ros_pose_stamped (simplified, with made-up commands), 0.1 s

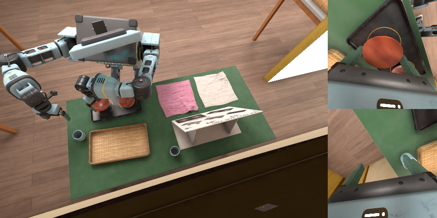R 562 -241 132, 11 -1 -99, -1 100 -1, 110. L 422 -48 67, 7 13 -99, -86 50 1, 103. Base. Camera 841 342 999, -40 2 -91, -6 100 4
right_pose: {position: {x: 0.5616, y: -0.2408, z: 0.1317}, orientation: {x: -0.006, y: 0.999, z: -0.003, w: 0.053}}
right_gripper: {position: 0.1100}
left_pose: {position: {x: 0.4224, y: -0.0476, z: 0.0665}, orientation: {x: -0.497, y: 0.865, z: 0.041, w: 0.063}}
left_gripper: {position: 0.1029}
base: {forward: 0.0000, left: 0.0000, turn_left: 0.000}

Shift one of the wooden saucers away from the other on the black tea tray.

right_pose: {position: {x: 0.5615, y: -0.2407, z: 0.1317}, orientation: {x: -0.006, y: 0.999, z: -0.003, w: 0.053}}
left_pose: {position: {x: 0.4216, y: -0.0471, z: 0.0614}, orientation: {x: -0.497, y: 0.864, z: 0.041, w: 0.063}}
left_gripper: {position: 0.0820}
base: {forward: 0.0001, left: 0.0000, turn_left: 0.000}
